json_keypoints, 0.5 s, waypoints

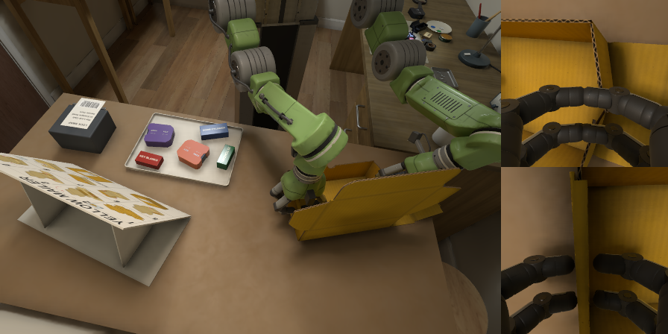R 542 -116 44, 0 3 -100, 4 100 3, 14, tips 18 -15 128, 18 15 129, -18 15 129, -18 -15 128. L 541 127 61, -20 -35 -91, -4 94 -35, 0, tips 19 4 129, 18 -6 130, -18 -6 129, -18 4 129. Base. Camera 802 -322 642, -54 17 -82, 21 98 6
{"right": {"points": [541.0, -119.2, 164.2, 540.8, -132.9, 43.7, 542.3, -98.6, 44.7], "thumb": [18.4, -15.2, 128.1], "index": [18.4, 15.1, 129.3], "middle": [-18.4, 15.1, 129.4], "ring": [-18.4, -14.6, 128.0]}, "left": {"points": [565.2, 169.1, 170.5, 540.4, 136.6, 57.2, 541.2, 117.9, 64.2], "thumb": [18.8, 4.1, 128.8], "index": [18.4, -5.7, 129.6], "middle": [-18.4, -6.3, 129.4], "ring": [-18.4, 4.0, 129.0]}, "base": [0.0, 0.0, 0.000]}

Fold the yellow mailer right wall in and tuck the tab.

{"right": {"points": [542.1, -109.0, 195.6, 542.0, -104.9, 74.0, 543.8, -64.8, 82.2], "thumb": [18.4, -18.5, 130.0], "index": [18.4, 18.3, 130.3], "middle": [-18.4, 18.2, 130.4], "ring": [-18.4, -17.9, 130.0]}, "left": {"points": [563.6, 168.9, 162.6, 538.3, 136.0, 49.5, 539.1, 117.0, 56.7], "thumb": [19.0, -6.9, 120.8], "index": [18.4, 14.4, 115.6], "middle": [-18.4, 12.8, 116.3], "ring": [-18.4, -14.0, 116.9]}, "base": [-0.1, 0.0, 0.000]}
